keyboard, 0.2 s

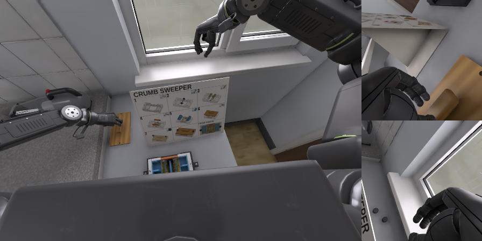R 77 272 411, 0 100 0, -71 0 71, 14, tips 13 26 104, 20 52 105, 5 53 105, -9 34 55, -18 33 50. L -339 592 291, -5 97 25, -98 0 -17, 21, tips 12 -23 105, 20 -56 106, 5 -56 106, -9 -33 56, -18 -33 50. Base. Head -5 62. Camera 653, 0 88 47, 100 0 0

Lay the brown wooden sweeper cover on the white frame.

L> d1 f4 z14 thumb 0 9 0 index 0 -10 0 middle 0 -9 0
